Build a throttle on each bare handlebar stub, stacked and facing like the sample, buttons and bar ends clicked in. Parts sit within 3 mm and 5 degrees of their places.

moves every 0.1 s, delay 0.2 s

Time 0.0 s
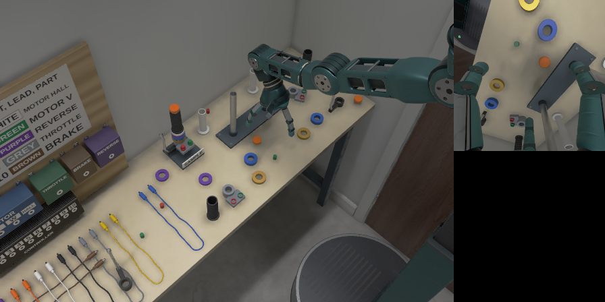C555 R539807496500600500431500572148t500416653i573542653m427542653e571724466

hold
R501500501t500506500i495497500m505497500
R502500502t500512500i490494500m510494500
R505501505500499500500t500511500i490494500m510494500
R509502508500497500500t500509500i491495500m509495500
R513502511500492499500t500506500i491495500m509495500
R515502513501486498500t500505500i491495500m509495500
R517502515501480498500t500505500i491495500m509495500
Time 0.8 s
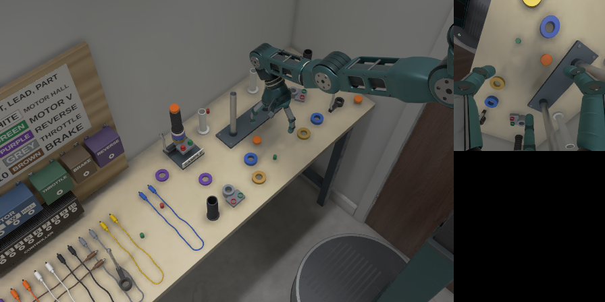C555 R541807498500600500429500571126t500429653i562536653m439536653e572724468

R519502516501476498500t500507500i491495500m509495500
R520502516501473497500t500508500i491495500m509495500
R520501515501472497500t500508500i490494500m510494500
R521500515500472497500t500508500i490494500m510494500
R522499514500472496500t500508500i490494500m510494500
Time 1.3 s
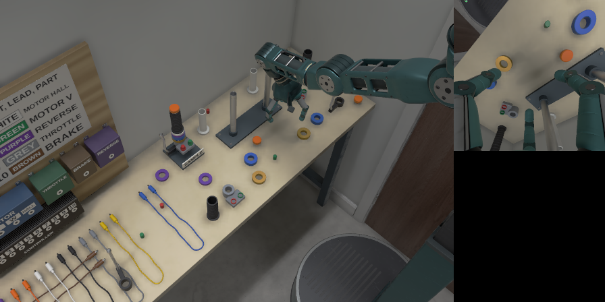C555 R551809506503600502408502539098t500439653i548528653m452528653e575727467

R523498513500471496500t500508500i490494500m510494500
R524497512500471496500t500509500i489494500m511494500
R524495511500471497500t500512500i489494500m511494500
R523494510500471497500t500512500i489493500m511493500
R524493509500471496500t500513500i489494500m511494500
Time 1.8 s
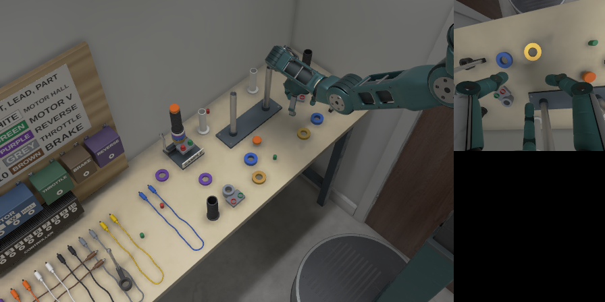C555 R563808514508600504401508487067t500451653i533519653m467519653e584740461

R524493508500472496500t500513499i494497499m506497499
R524493508500472496500t500513499i496498499m504498499
R525493508500472496500t500504499i494497498m506497498
R524492508500472496500t500509496i484491493m516491493
R524493507500472496500t500503500i500500501m500500501
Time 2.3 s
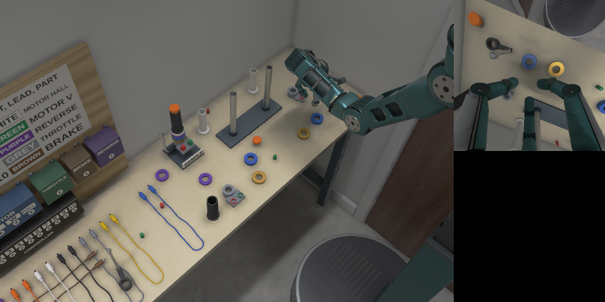C555 R576804519511599508422513438034t500471652i521512652m479512652e596751451

R523494507500475496500t500506499i495497498m505497498
R522495507500479496500t500512496i489494494m511494494
R519496507500485497500t500500502i505503502m495503502
R517497507500491498500
R512499505500495499500
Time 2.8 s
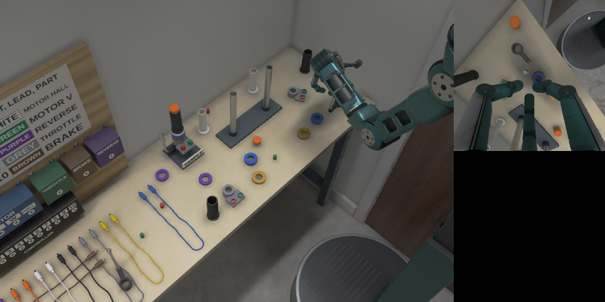C555 R589800523513598513461517410012t500481650i510506649m490506649e607756443

R507501503
hold
hold
hold
hold
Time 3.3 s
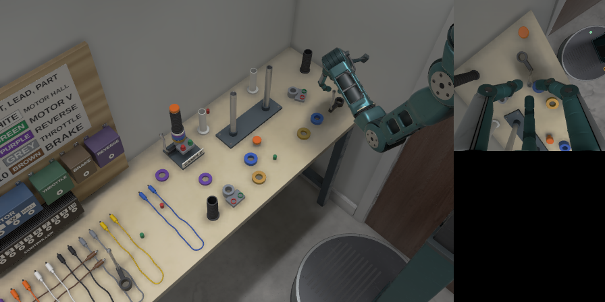C555 R594800526513598514470518406027t500478653i519511653m481511653e610757443

hold
R499501500
R499503499
R499507500
R500512501499501501500
R501516502
R503518503500500500500
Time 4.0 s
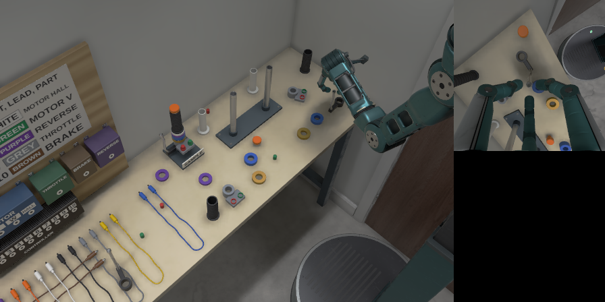C555 R594801525513598514469518406027t500478653i519511653m481511653e610757442

R503518503
R502515502t500504500i497498500m503498500
R501509501t500506500i495497500m505497500
R500504500t500506500
R500501500t500506500i495497500m505497500
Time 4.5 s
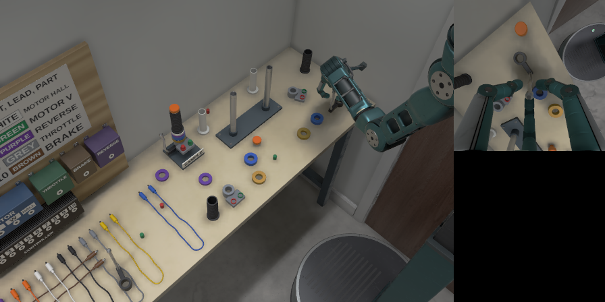C555 R595810527513598513469517406026t500479653i519511653m481511653e610757443

Rt500506500i495497500m505497500
Rt500506500i495497500m505497500
R500500500t500506500i495497500m505497500
Ri495497499m505497499
Rt500504498i495497498m504497498
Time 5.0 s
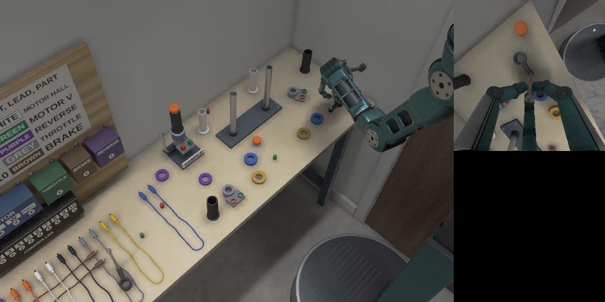C555 R595811527513598513469517407009t500488653i511506653m489506653e610757443

Rt500511494i487493492m512493492
Rt500517490i480488486m520489486
Rt500518489i477487483m522488484
Rt500513492i484491489m515491490
Rt500512493
hold
Ri484491490
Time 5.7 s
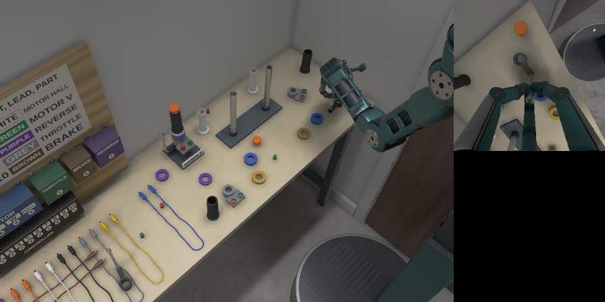C555 R595811527513598513469517407004t500491652i509505653m491505652e610757443

R500499500
R500496500
R501491500
R502486499
R509483498
R517482496
R526482493t500513493i483490489m516491490
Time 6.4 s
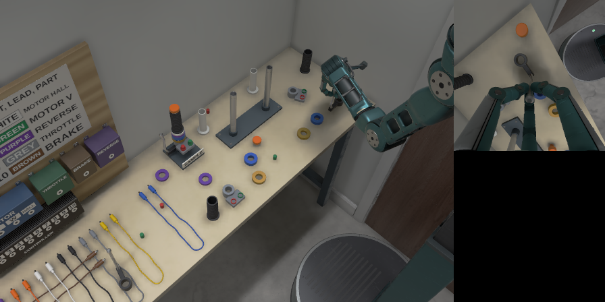C555 R595808527513598514469517407004t500491652i510505653m491505652e610757443

R532483491t500515492i481489487m518490488
R534486491t500516490i479488485m520489486
R531489491t500517490i478487484m521488485
R524491493m521489485
R517493495
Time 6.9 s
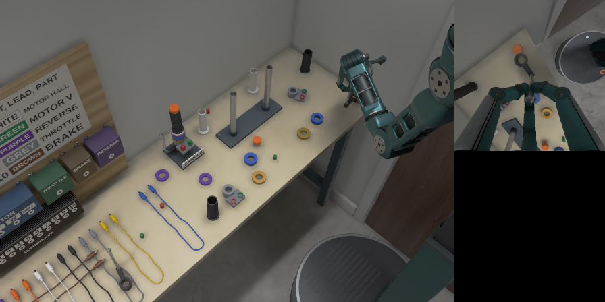C555 R609799523513598514469517407003t500491652i509505652m492505652e616759437

R510497497
R505498499
R502499500
Rt500512494i484491490m515492491
Rm515492491
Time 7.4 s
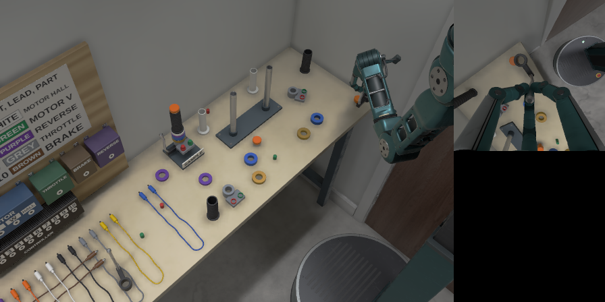C555 R618796521513598513469517406003t500491652i509505652m492505652e619760434

Rm515492491
Rm515492491
B500500505
B500500513
B500500524
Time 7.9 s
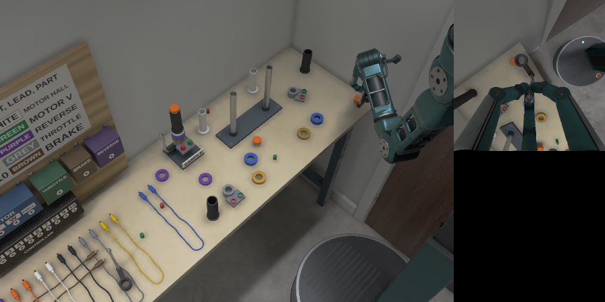C555 R618796521513598513469517407004t500491653i509505652m491505652e619760434

B500500533
B500500542
R499500500 B500500550
B500500557
R499499499 B500500564
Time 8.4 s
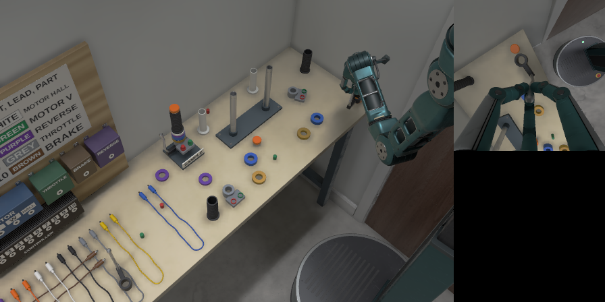C555 R607796518512598515478517404004t500491653i509505652m491505652e616760433

B500500569
B500500574
B500500578
B500500581
B500500582
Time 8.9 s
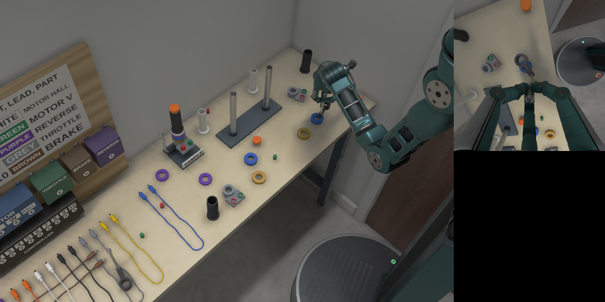C555 R579796508508598517502517401004t500491653i509505652m491505652e609760427

R500500500 B500500582
B500500581
B500500579
B500500576
B500500572
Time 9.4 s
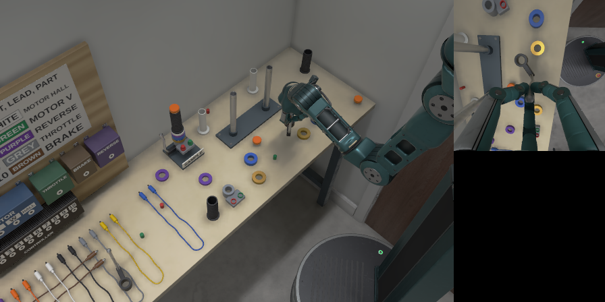C555 R550796486502598519531517407004t500491653i509505652m491505652e603760417

B500500566
B500500559
B500500552
B500500544
B500500535
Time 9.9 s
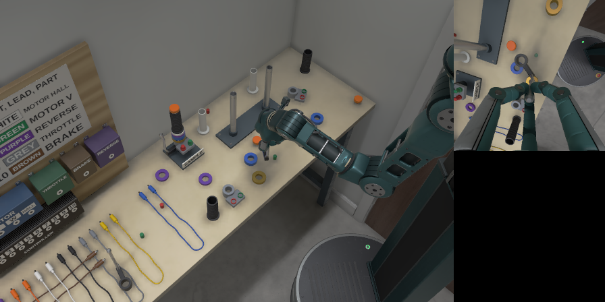C555 R532796461498598519554517418004t500491653i509505652m491505652e600760408

R500500501 B500500526
B500500517
R501500501
B506500502
Ri484490490m515493491 B517500500
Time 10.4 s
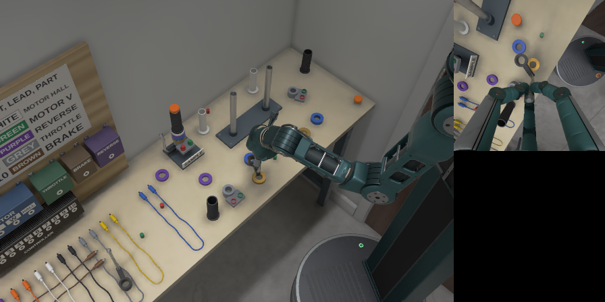C555 R526796448495598518564517425004t500491653i509505652m491505652e600760404

R498500500m515493491 B530500501
Rm515493491 B542500503
Rm515493490 B552500504
Rm515493490 B559500504
Rm515493490 B563500505
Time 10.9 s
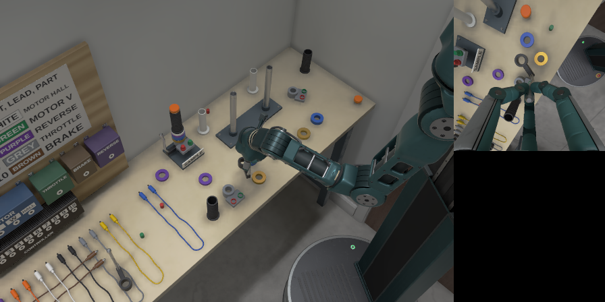C555 R515795445494598518564517425004t500491653i510505653m491505652e589760401

Ri484490489m515493491 B563500505
Ri484490489m515493491 B561500505
Ri484490489m515493491 B556500505
Rm515493491 B548500504
Rm515493491 B538500503
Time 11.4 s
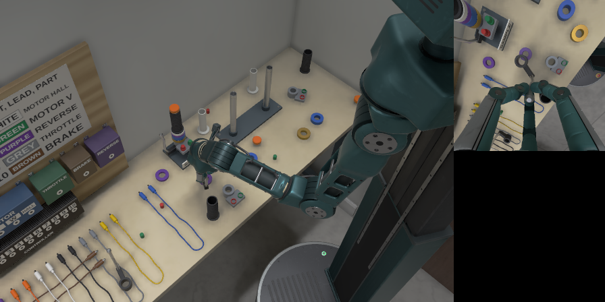C555 R481796435495598518566517426004t500491653i509505652m491505652e557760393

Rm515493491 B526500502
Rm515493491 B513500501
Rt501512493m515493491
Rt501512493m515493491
Rt501512493m515493491
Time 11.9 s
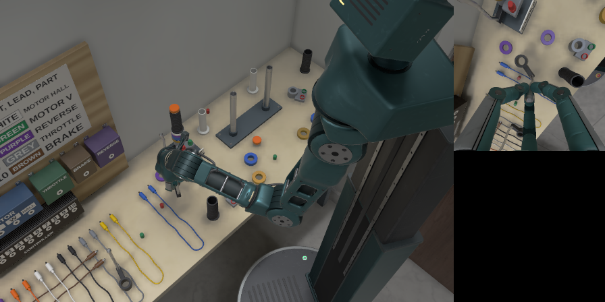C555 R463796429495598518566517427004t500491653i509505652m491505652e539760388

Rt501512494i484490490m515493492
Rt501512494i484490490m515493492
Rm515493491
Rm515493491
Rt501512493i484490489m515493491
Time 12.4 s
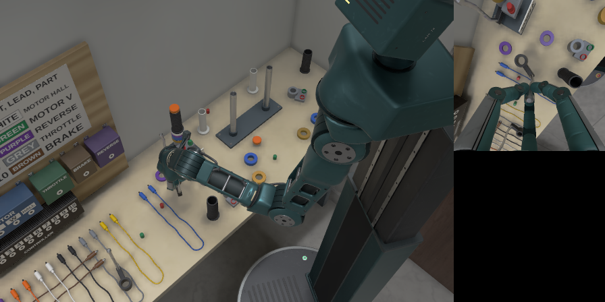C555 R464796430495598518566517427004t500491653i509505652m491505652e539760388

Rt501512493i484490489m515493491
Ri484490489m515493491
R500499501t501512494i484490490m515493491
R501498502t501512494i484490490m515493491
R504494506500501500500t501512494m515493491
